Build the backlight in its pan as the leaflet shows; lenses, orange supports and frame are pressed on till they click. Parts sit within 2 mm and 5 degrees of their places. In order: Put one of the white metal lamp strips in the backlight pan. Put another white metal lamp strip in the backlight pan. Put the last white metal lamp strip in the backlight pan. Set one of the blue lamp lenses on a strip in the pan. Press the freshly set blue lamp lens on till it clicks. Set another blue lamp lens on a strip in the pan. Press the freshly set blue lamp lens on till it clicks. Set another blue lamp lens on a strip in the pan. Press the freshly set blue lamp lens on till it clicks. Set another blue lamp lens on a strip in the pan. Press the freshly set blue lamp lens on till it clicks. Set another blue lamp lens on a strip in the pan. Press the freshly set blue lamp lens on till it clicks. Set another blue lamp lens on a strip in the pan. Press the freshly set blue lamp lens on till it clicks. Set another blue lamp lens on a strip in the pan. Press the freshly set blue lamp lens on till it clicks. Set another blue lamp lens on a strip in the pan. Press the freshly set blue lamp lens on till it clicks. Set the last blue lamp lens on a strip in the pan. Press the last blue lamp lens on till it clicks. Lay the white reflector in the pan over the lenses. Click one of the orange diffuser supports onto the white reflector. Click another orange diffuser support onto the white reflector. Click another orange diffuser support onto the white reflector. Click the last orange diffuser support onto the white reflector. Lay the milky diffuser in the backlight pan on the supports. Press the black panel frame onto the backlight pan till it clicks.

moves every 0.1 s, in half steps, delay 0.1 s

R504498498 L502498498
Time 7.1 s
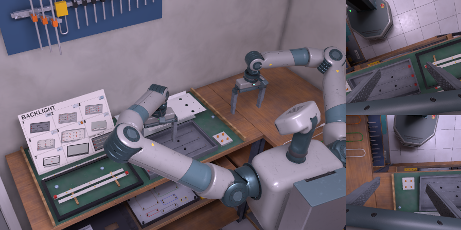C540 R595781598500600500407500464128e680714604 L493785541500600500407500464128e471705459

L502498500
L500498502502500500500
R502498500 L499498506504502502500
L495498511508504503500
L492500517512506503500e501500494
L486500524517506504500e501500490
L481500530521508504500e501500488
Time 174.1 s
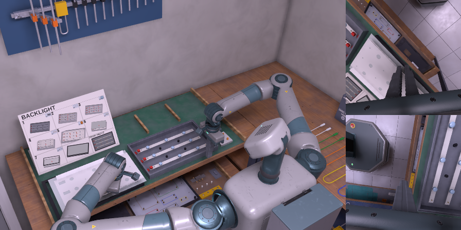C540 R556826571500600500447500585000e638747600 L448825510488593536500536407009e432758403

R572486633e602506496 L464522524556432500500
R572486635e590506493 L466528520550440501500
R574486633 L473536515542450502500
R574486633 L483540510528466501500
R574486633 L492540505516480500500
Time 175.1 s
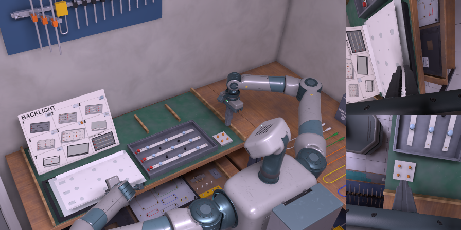C540 R583821623500600499447501585000e665750597 L440836515465574557539567437009e433766400

R544490578
R527494548
hold
hold
hold
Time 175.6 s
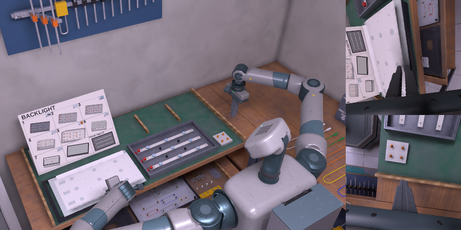C540 R590820635500600500447500585000e666750596 L440836515465574557539567437009e433766400

hold
hold
hold
R500498498
R500498496
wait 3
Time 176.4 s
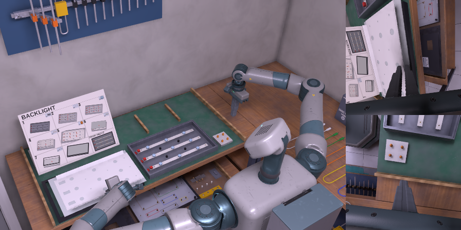C540 R590820635500600500447500585000e666750596 L440836515465574557539567437009e433766400

hold
L498504502
L494510505
L493516509
L493516511
hold
L498506504
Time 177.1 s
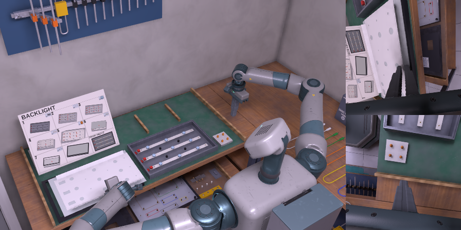C540 R590820635500600500447500585000e666750596 L439838516465574557539567437009e432766401

hold
hold
L502498500500500500491
hold
hold
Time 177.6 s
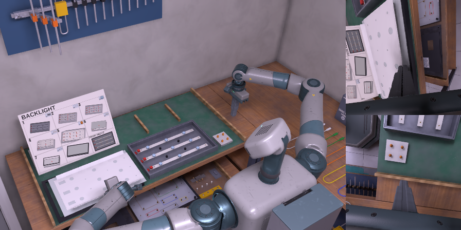C540 R590820635500600500447500585000e666750596 L438839517465574557539567437000e432766402

hold
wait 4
L502482498
L502468498
L500456498
L500456500
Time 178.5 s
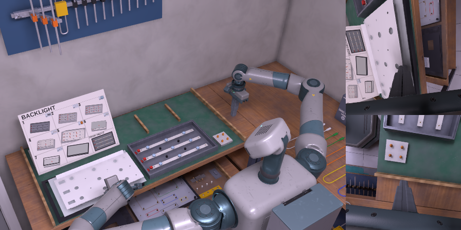C540 R590820635500600500447500585000e666750596 L438836517465575557539567436000e433766401

L502466500
hold
L502490498502500502500
hold
hold
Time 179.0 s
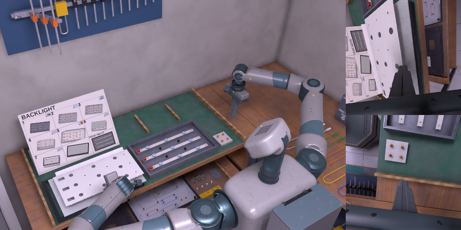C540 R590820635500600500447500585000e666750596 L438832517465574557539567437000e433765400

hold
L519498510500500500500e491492529
L539498524
L569496545
L593496561498500498500
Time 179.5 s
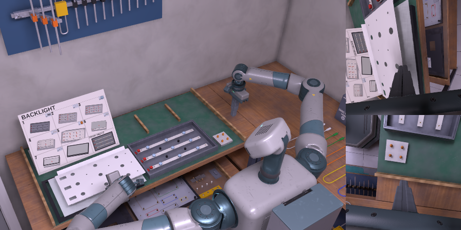C540 R590820635500600500447500585000e666750597 L443832520465574557539567437000e431764406

L610494573e476492663
L620492576498500498500e486488680
L623492578498500498500
L625494578
Re496500500 L625492580498500498500e524496697
